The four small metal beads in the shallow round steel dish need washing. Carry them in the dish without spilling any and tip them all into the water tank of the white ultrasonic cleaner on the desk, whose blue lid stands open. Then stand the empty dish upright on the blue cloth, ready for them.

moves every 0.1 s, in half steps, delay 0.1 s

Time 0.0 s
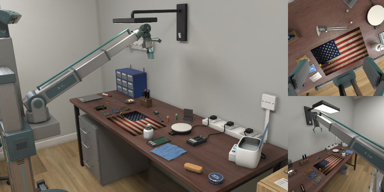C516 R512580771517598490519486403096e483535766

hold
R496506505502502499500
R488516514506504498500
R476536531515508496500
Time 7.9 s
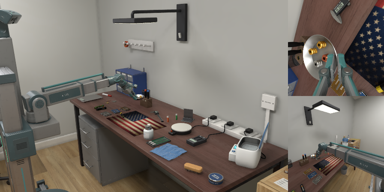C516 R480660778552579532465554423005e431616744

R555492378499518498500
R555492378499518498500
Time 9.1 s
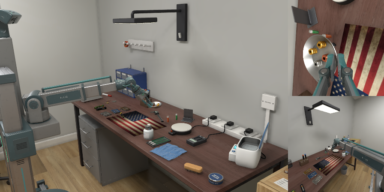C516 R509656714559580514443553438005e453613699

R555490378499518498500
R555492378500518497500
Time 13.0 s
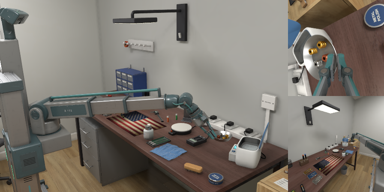C516 R583650570559579484420554472005e526607585

hold
hold
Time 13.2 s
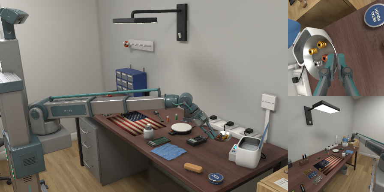C516 R583650570559579484420554472005e526607585

R510502507
R526506518
R549514535
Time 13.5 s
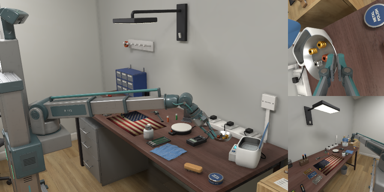C516 R584650570559579484420554472005e526607585

R570518550500502500500
R585524559
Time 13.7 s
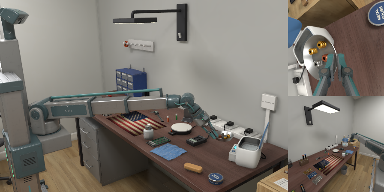C516 R587651573559579484420553472005e529608587

R591524564502502499500
R592526566504502499500
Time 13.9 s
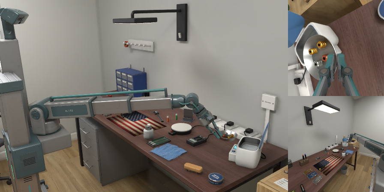C516 R596653579558580484420553473005e541611594

R592522566512502499500
R589518561522502503500
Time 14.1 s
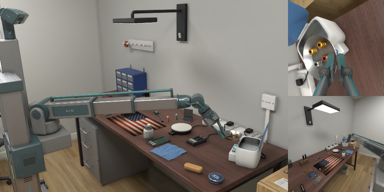C516 R602655583558580484420554474005e545612596

R581512554534504505500
R561506537541504504500
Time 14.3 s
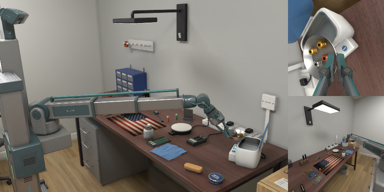C516 R610657589558581488419554477005e553613599

R540500523545504503500
R519496506548506504500
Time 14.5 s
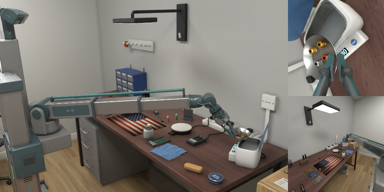C516 R617658593556583497418555484005e560613598

R509492498548506504500
R505492494548506504500
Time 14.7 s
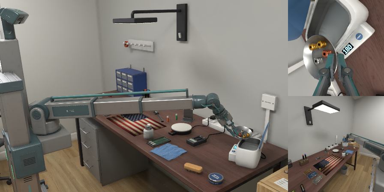C516 R619658594555583507417556494005e563612594

R504492489547504502500
R504494489547506502500
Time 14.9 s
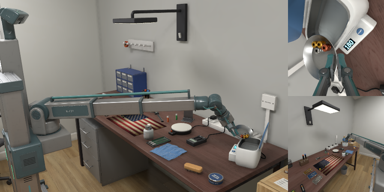C516 R620657593554582518416555503005e564612588

R503494488547506502500
R503494488547506502500
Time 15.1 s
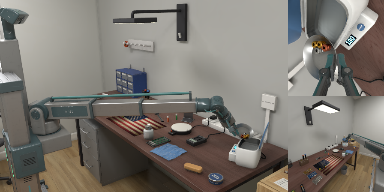C516 R620657593554579529416553512005e565613581

R502496486547504502500
R501496484547504502500
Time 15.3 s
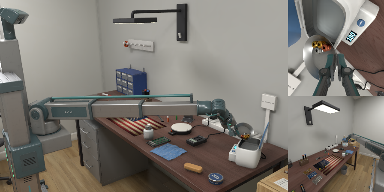C516 R620656592554575539416550521005e565615575

R502496486546504501500
R501496484544506502500
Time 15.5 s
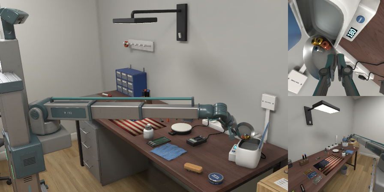C516 R621656590554569548416546529005e566618569

R502498486543504500500
R499500486543504500500
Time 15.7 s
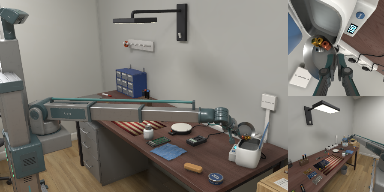C516 R621656589555562556416541536005e566621564

R499500486542504499500
R499500486540504500500
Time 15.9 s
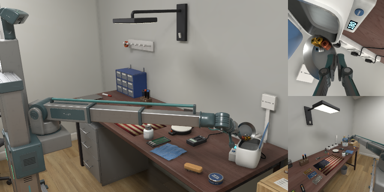C516 R621656587555552565417534544005e565627557

R499500486537504499500
R499502486537502499500
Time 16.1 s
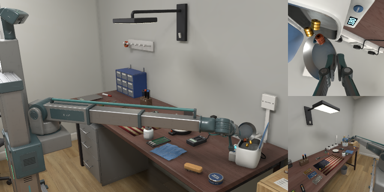C516 R621656587556546569417530547005e565629555

R498500487537502499500
R499502488534502499500
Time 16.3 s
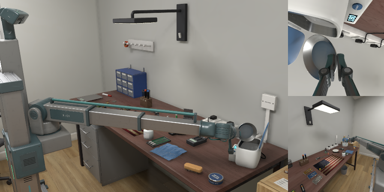C516 R621656585557538573418525551005e565633552

R499504488532502499500
R498502491524502499500
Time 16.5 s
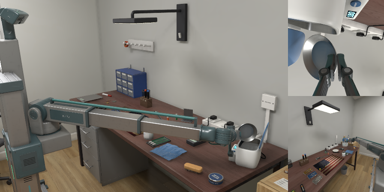C516 R621656584557530576418519554005e564638549

R500502493517502500500
hold
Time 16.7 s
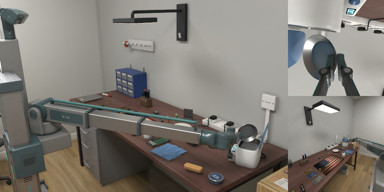C516 R620656583558523578418515556005e564642547

hold
hold
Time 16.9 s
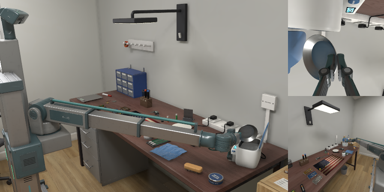C516 R620656583558520579419513557005e564643547

hold
hold
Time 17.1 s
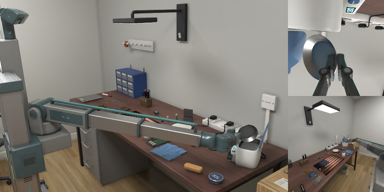C516 R620656583558520579419512557005e564643547

hold
R500500503
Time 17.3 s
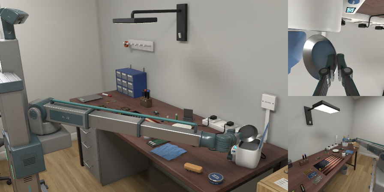C516 R621656583558520579419512557005e564643547

hold
hold
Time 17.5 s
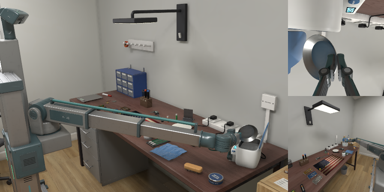C516 R621656583558520579419512557005e564643547

hold
hold
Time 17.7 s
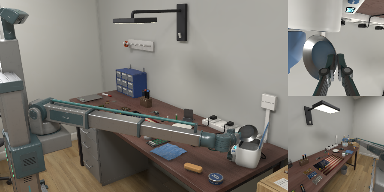C516 R620656583558520579419513557005e564643547

hold
hold
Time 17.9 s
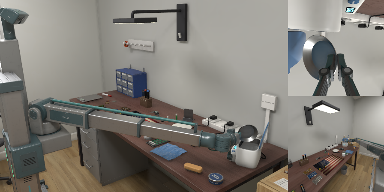C516 R620656583558520579419513557005e564643547

hold
R487492502493498500500
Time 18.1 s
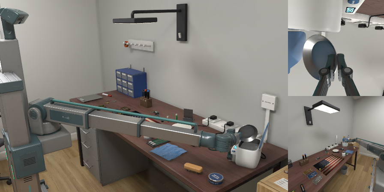C516 R620656583558520579419513557005e564643547

R472486509486496501500
R446476515473494501500
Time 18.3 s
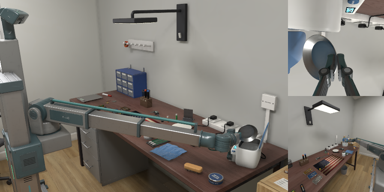C516 R620656583558521579419513557005e564643547

R427472523463494501500
R413474528456492498500
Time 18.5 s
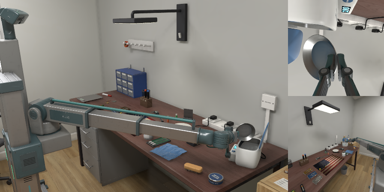C516 R616655584557526578418516554005e561638549

R407482530454492499500
R406494531454492499500
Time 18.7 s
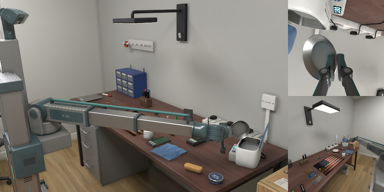C516 R609652587555536575417523550005e554631553

R403502531453492498500
R400510533453492498500
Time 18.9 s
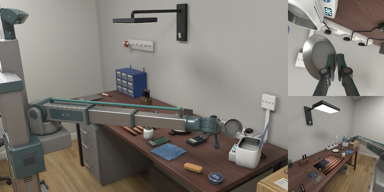C516 R601651589554546570416530545005e547625558

R398514534453490498500
R397520533455490497500
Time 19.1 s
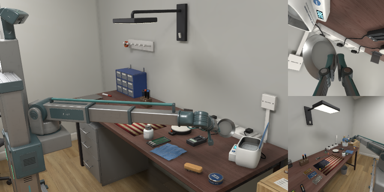C516 R592652592552556564415537538005e539621564

R399524532454492495500
R399526532455492494500
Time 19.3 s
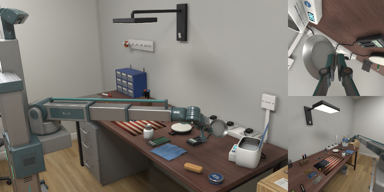C516 R583654595551564558414542530005e530618570

R397528533454492495500
R396530528455492494500
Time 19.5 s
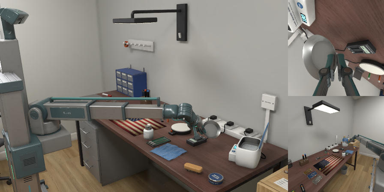C516 R574656598551570549414547521005e521617577

R396532528455492494500
R396534528455492494500
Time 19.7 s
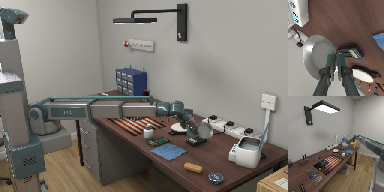C516 R565658601551576540415551513005e512617584

R396536528455492494500
R395538527455492494500
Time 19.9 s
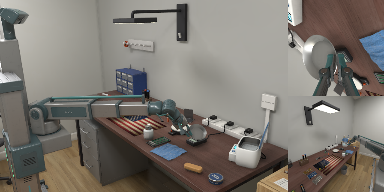C516 R556661603552580531416554503005e502618591

R395540524456492491500
R397542523456492491500
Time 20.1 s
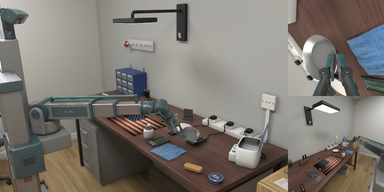C516 R547665606553582521417555494005e492619599

R398544522456492491500
R401548522457492490500
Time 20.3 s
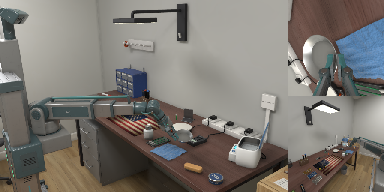C516 R538668608555583511419556484005e482622605

R407552520460492490500
R427560513470494493500
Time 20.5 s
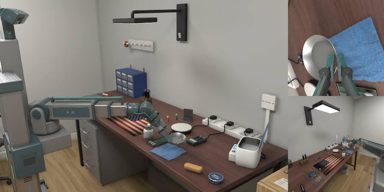C516 R527674610558582499421555473005e467629615

R450566510479496496500
R475564504
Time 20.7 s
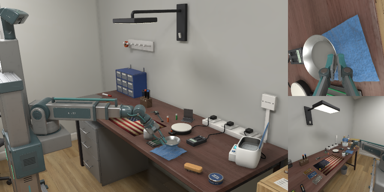C516 R522677611560580494423555467005e463631617

R490554503
R497538500
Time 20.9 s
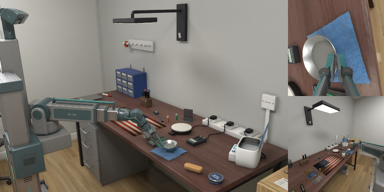C516 R519684612560579491424554464005e460636619

R500526500500500500500
hold
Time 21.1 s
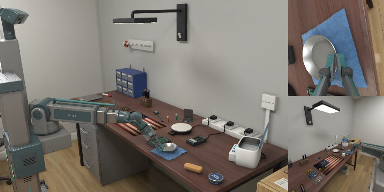C516 R518688612560579491424554464005e459640619

hold
hold
